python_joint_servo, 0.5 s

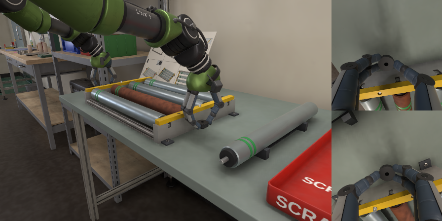R joints -10 -5 82 -27 -44 -136, 469 -186 867, 0 0 -100, -94 34 0, 23, tips 0 -21 143, 12 20 146, -12 18 145. L joints 32 3 72 39 -55 112, 471 396 865, 0 -1 -100, 94 -34 0, 24, tips 0 22 144, 12 -20 146, -12 -20 146. Torso joints 841. Base. Camera 16 -572 1111, 61 72 -34, 76 -65 -3
right.servo_j([-0.177, -0.093, 1.429, -0.477, -0.764, -2.371])
right.gripper.move(0.023)
right.move_thumb(0.000, -0.021, 0.143)
right.move_index(0.012, 0.020, 0.146)
right.move_middle(-0.012, 0.018, 0.145)
left.servo_j([0.555, 0.058, 1.258, 0.672, -0.956, 1.949])
left.gripper.move(0.024)
left.move_thumb(0.000, 0.022, 0.144)
left.move_index(0.012, -0.020, 0.146)
left.move_middle(-0.012, -0.020, 0.146)
torso.move(0.841)
base.move(0.000, 0.000, 0.000)

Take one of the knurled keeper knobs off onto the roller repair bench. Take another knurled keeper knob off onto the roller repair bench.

right.servo_j([-0.179, -0.069, 1.325, -0.529, -0.700, -2.295])
right.gripper.move(0.008)
right.move_thumb(0.000, 0.007, 0.130)
right.move_index(0.012, -0.005, 0.135)
right.move_middle(-0.012, -0.003, 0.136)
left.servo_j([0.560, 0.087, 1.144, 0.717, -0.898, 1.865])
left.gripper.move(0.009)
left.move_thumb(0.000, 0.007, 0.139)
left.move_index(0.012, -0.005, 0.141)
left.move_middle(-0.012, -0.008, 0.142)
base.move(0.000, 0.000, 0.001)
